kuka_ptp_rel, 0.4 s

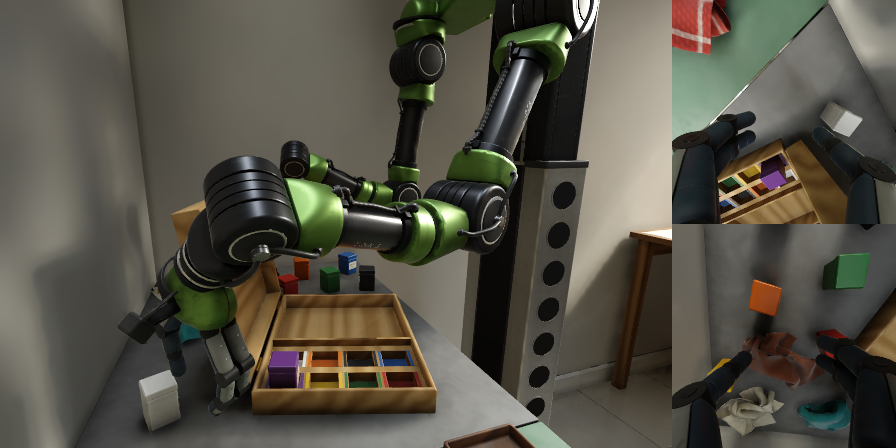R joints -10 1 115 -41 -105 -113, 468 -221 138, 0 0 -100, -31 95 0, 70, tips 0 -44 145, 12 43 146, -12 42 146. L joints 24 25 79 45 -86 116, 640 360 130, 8 -12 -99, 69 -71 14, 62, tips 0 40 145, 12 -39 146, -12 -39 146. Torso joints 676. Base. Camera 579 753 399, -25 -94 -22, -97 26 0

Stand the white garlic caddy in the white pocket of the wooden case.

R: PTP_REL {A1 -0.03, A2 -0.03, A3 0.05, A4 -0.02, A5 -0.03, A6 0.01}
R: GRIP(70.0)
L: PTP_REL {A1 -5.18, A2 8.47, A3 -17.72, A4 3.86, A5 1.28, A6 -11.30}
L: GRIP(62.4)
